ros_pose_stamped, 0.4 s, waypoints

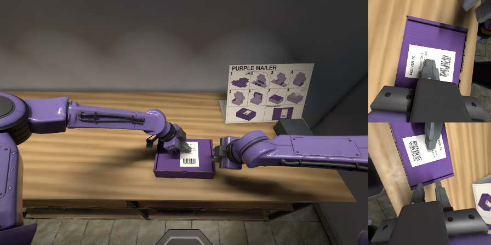R 402 -116 151, 40 27 -88, 92 -10 39, 26. L 456 -12 98, -1 -54 -84, -100 3 0, 0. Base. Head 0 50. Camera 126 0 663, 64 0 -77, 0 -100 0
right_pose: {position: {x: 0.4017, y: -0.1164, z: 0.1511}, orientation: {x: 0.700, y: 0.670, z: 0.244, w: 0.042}}
right_gripper: {position: 0.0263}
left_pose: {position: {x: 0.4557, y: -0.0125, z: 0.0980}, orientation: {x: 0.670, y: -0.687, z: 0.197, w: 0.202}}
left_gripper: {position: 0.0000}
base: {forward: 0.0000, left: 0.0000, turn_left: 0.000}
head: {pan: 0.001, tilt: 0.872}

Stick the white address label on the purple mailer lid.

right_pose: {position: {x: 0.4191, y: -0.2206, z: 0.1602}, orientation: {x: 0.764, y: 0.626, z: 0.154, w: -0.038}}
right_gripper: {position: 0.0433}
left_pose: {position: {x: 0.4456, y: -0.0124, z: 0.0927}, orientation: {x: 0.669, y: -0.687, z: 0.195, w: 0.203}}
